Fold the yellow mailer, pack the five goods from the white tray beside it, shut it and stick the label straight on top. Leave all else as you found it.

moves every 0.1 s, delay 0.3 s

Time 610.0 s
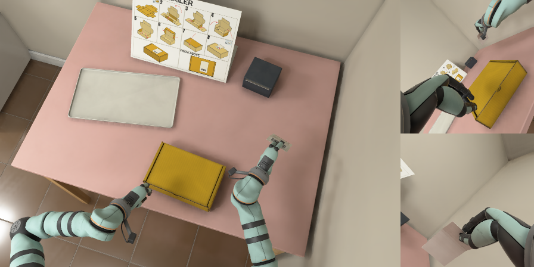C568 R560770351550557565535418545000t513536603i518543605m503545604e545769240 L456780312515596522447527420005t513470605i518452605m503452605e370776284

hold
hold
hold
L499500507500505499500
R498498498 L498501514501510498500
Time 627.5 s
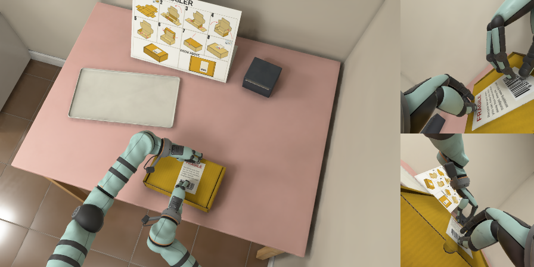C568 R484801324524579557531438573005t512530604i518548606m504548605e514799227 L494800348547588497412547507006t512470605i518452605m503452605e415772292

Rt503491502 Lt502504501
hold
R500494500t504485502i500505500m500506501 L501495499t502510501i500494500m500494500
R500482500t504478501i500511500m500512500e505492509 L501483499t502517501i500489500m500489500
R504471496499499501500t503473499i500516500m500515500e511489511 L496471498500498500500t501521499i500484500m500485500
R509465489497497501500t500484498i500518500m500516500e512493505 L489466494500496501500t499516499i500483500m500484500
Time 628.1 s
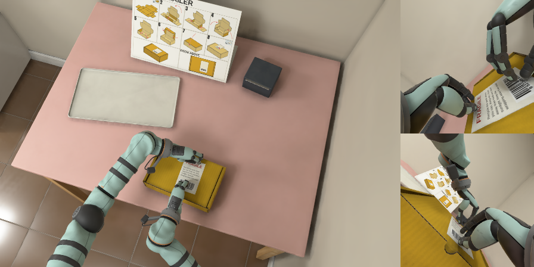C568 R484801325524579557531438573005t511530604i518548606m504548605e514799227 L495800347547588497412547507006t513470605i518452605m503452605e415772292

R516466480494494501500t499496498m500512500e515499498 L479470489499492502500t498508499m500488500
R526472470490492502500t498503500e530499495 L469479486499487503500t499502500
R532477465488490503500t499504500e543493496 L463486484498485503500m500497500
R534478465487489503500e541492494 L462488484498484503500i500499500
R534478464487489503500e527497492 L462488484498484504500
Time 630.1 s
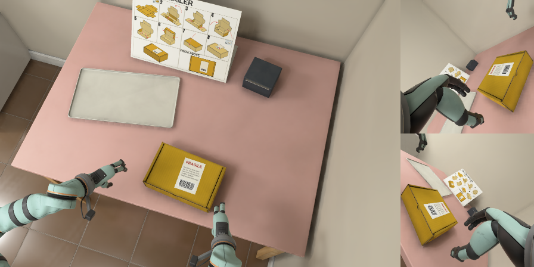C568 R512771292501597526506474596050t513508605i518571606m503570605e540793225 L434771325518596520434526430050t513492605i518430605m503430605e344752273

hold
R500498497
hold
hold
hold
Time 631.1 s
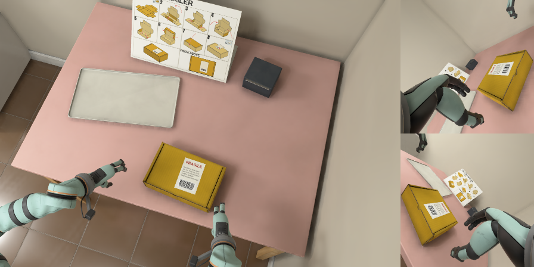C568 R512771292501597526506474597050t513508605i518571606m503570605e539793225 L434771325517597519434526430050t513492605i518430605m503430605e344752273

hold
hold
hold
hold
hold
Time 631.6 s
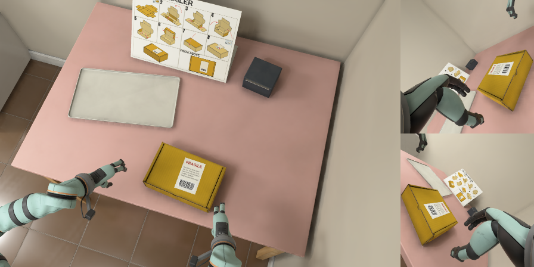C568 R512771292501597526506474597050t513508605i518571606m503570605e539793225 L434771325517597519434526430050t513492605i518430605m503430605e344752273

done
